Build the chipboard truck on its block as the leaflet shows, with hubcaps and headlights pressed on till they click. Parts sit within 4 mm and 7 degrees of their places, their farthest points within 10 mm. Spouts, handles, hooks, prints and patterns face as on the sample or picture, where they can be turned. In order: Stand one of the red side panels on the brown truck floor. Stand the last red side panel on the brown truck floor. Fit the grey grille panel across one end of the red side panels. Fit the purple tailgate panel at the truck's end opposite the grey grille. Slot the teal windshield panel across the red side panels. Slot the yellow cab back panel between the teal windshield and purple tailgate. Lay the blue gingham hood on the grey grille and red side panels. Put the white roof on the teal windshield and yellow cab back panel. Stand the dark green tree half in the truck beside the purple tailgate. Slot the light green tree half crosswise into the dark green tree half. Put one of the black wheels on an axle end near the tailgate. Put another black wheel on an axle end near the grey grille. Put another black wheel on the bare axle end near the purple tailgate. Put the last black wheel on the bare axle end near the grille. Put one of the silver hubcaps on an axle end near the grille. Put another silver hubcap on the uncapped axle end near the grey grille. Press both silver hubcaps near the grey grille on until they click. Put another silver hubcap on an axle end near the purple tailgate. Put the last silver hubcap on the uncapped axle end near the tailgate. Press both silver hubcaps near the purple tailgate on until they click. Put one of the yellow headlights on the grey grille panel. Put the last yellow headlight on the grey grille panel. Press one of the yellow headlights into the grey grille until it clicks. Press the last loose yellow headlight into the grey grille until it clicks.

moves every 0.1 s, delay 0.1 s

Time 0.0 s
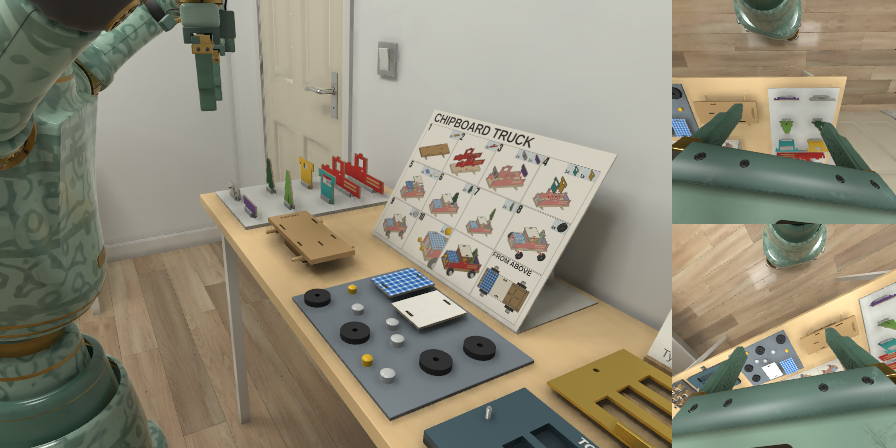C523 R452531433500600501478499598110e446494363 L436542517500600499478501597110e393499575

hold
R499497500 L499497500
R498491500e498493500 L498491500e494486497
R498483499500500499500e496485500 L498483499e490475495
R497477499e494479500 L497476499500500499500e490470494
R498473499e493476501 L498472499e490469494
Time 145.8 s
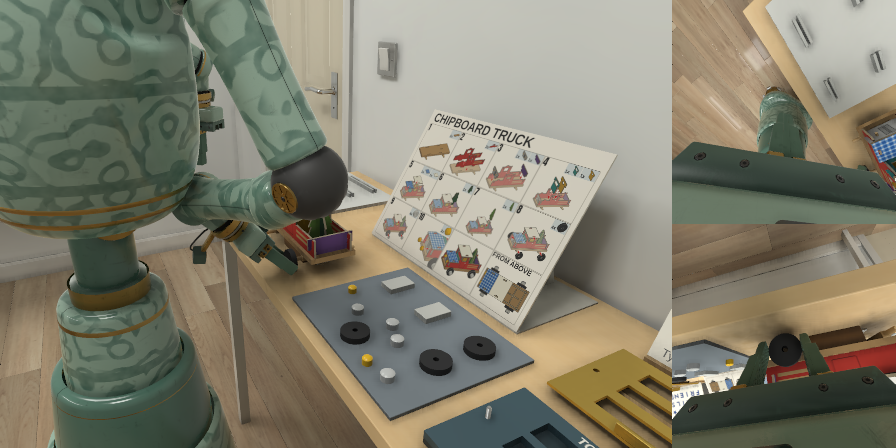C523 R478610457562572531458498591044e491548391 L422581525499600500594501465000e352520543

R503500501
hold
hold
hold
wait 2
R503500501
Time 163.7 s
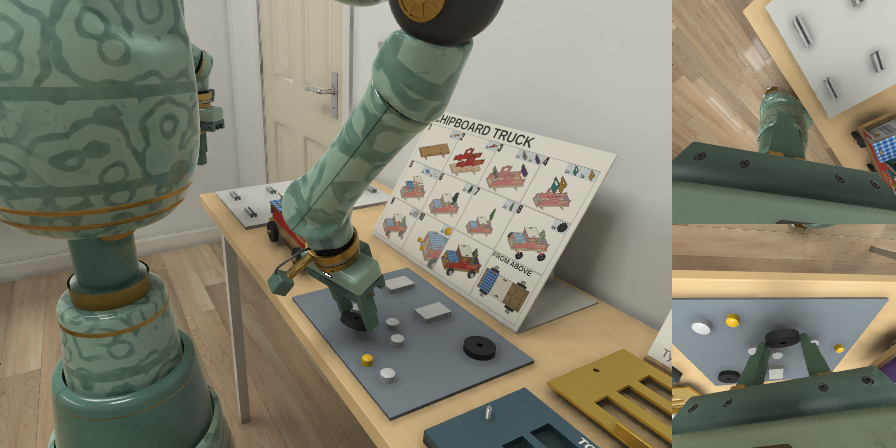C523 R508605407522594525435495576044e520495358 L422581525499600500594501465000e352520543

R499497500483502522500
R499496500483502522500
R499496499482503523500
R499495498480503523500e514506533
R500492499477502525500
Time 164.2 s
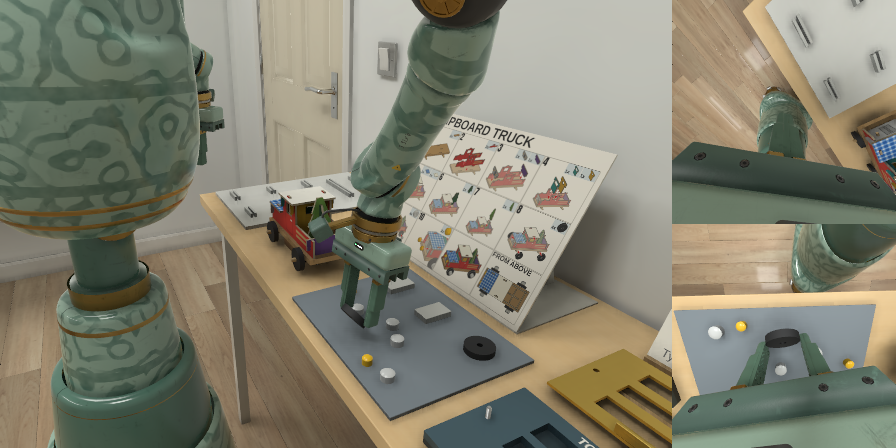C523 R507604407482598496441492580044e524493365 L422581525499600500594501465000e352520543

R501493499476502526500
R501498500476501525500
R501506502482501519500e500530544
R500515502491500510500e494528526
R498517500
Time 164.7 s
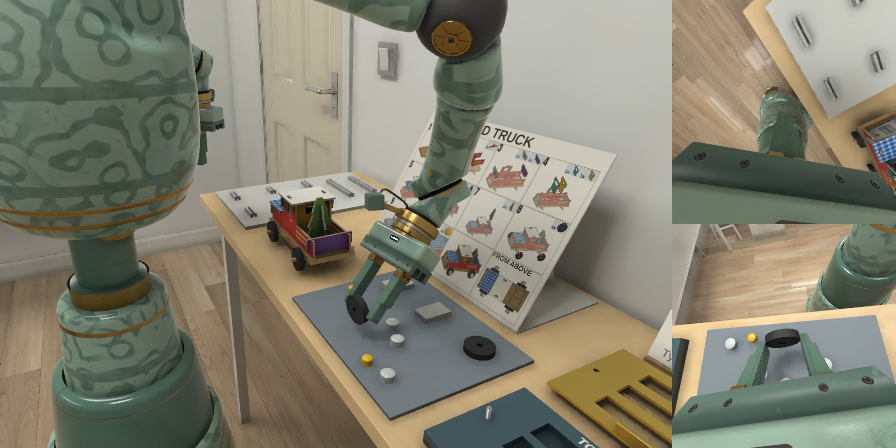C523 R507603407443573463445499584044e529503388 L422581525499600500594501465000e352520543

R499512499
R500506500
R500502500
R500500500500500500510
hold
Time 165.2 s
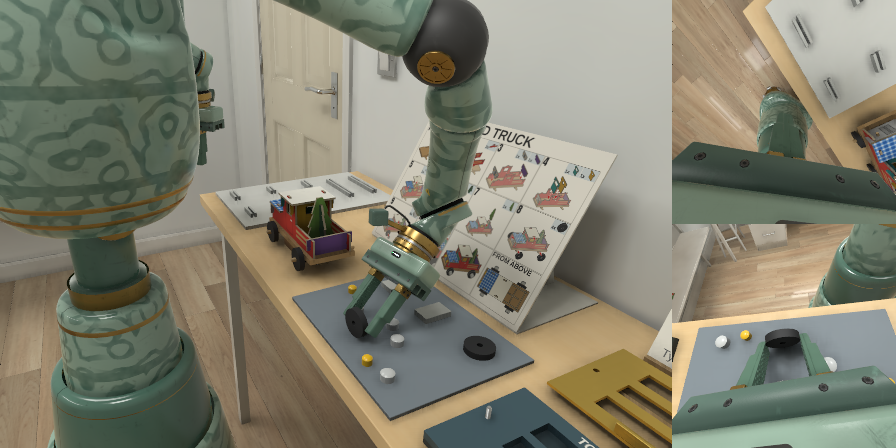C523 R507609407441570461445500583044e527509392 L422581525499600500594501465000e352520543

hold
hold
R500500500502500495500
R501499499507500488500
R500498499512500483500
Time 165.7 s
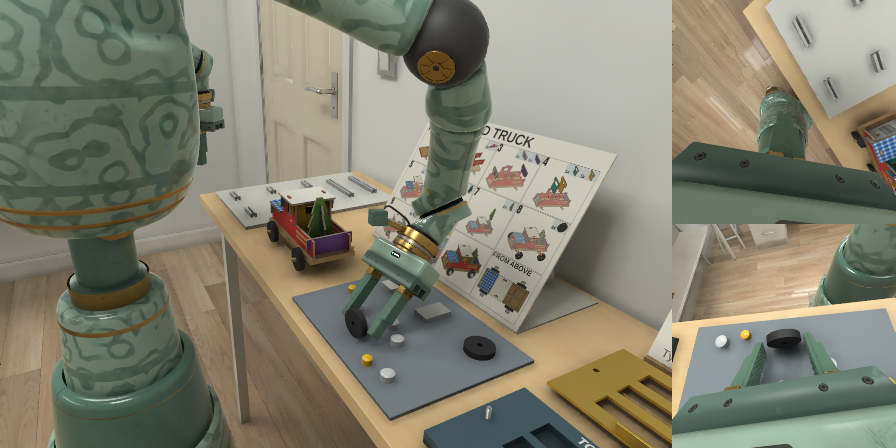C523 R507609407443572462445500583054e528508391 L422581525499600500594501465000e352520543

R500498499515500479500
R500499500514500480500
R500499501511500485500
R500500502507500491500
R500500501503500496500
